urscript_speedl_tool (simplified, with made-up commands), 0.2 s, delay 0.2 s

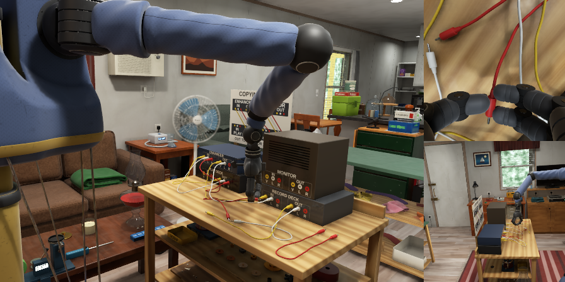R 176 453 1252, 6 100 6, 27 -7 96, 3, tips 0 -17 159, 15 8 160, -15 9 160. Base. Camera 1319, 1 18 98, 100 -3 0

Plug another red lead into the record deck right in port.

speedl(in_tool([-0.072, 0.028, 0.005, -0.32, 0.14, -1.13]), a=5)
rq_move(255)
set_thumb([0.000, 0.000, 0.000])
set_index([0.000, 0.000, 0.000])
set_middle([0.000, 0.000, 0.000])
set_base([0.000, 0.000, 0.00])
